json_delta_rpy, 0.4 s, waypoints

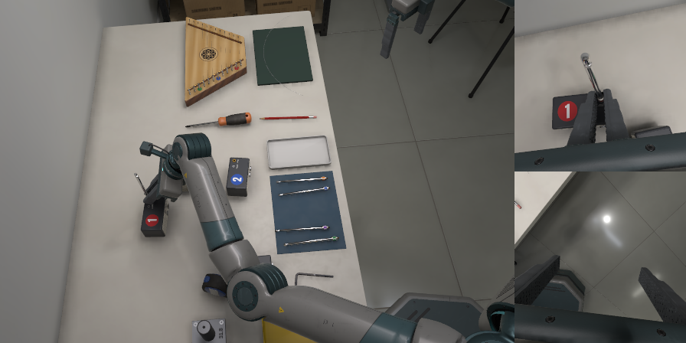R 721 -334 213, 0 0 -100, 0 -100 0, 128. L 859 449 74, 35 45 -82, 78 -62 0, 12. Camera 228 550 1126, 41 -30 -86, -64 -77 -4

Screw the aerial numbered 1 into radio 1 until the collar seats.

{"right": {"position": {"x": -0.1, "y": 0.2, "z": -0.3}}, "left": {"position": {"x": 4.6, "y": 14.1, "z": 0.5}, "rotation": {"roll": 0.1, "pitch": 0.0, "yaw": 9.7}, "grip": 0.00}}
